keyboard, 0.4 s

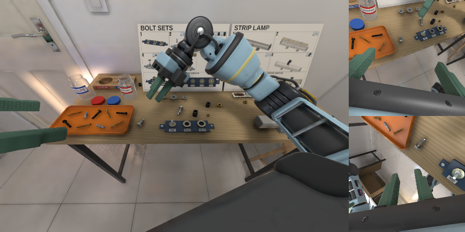R -64 239 301, -61 72 -34, 58 69 43, 28. L -230 153 131, 45 64 62, 82 -3 -57, 110. Base. Head -20 48. Camera 1177, 0 74 67, 100 0 0

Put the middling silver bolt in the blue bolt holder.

R> a42 f29 w8 k22 e16 l21
